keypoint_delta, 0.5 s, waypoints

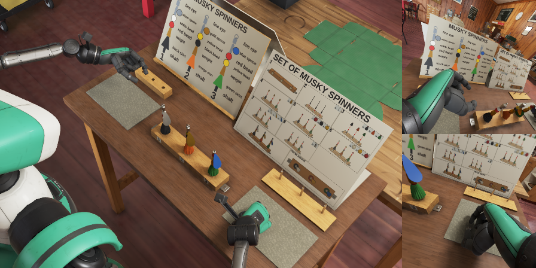R 129 1161 577, -25 92 29, 77 1 64, 9, tips 18 30 106, 18 64 107, 6 43 73, -10 41 65, -21 39 59. L -188 1002 991, 68 50 -54, -63 1 -78, 17, tips 15 -24 124, 15 -70 125, 6 -43 74, -10 -40 66, -21 -39 60. Base. Camera 1181, 0 80 60, 100 -1 0

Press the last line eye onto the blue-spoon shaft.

R477475526545517445556517446t500499500i500501500m500500501r500500502l500500500 L500500500t500499500i500500500m500500499r500499499l500500500 B500500500
